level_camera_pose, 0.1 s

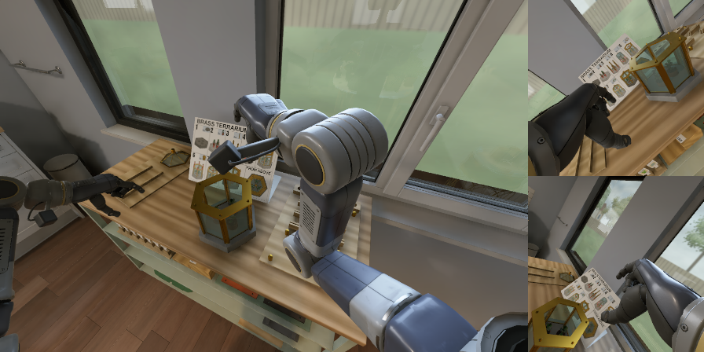R -40 199 350, -31 78 54, -30 -62 73, 51, tips 15 2 125, 15 91 125, 6 44 74, -10 40 66, -22 39 60. L -410 449 399, 22 94 26, -60 34 -73, 51, tips 15 -2 124, 15 -92 125, 6 -44 74, -10 -40 66, -21 -39 60. Base. Camera 651, 0 65 76, 100 0 0
R490550337469578554470438573051t500500500i500500500m500500500r500500500l500500500 L397612350522594526440534427051t500500500i500500500m500500500r500500500l500500500 B500500500

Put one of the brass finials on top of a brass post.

R486553335468579552463439570051r500500499
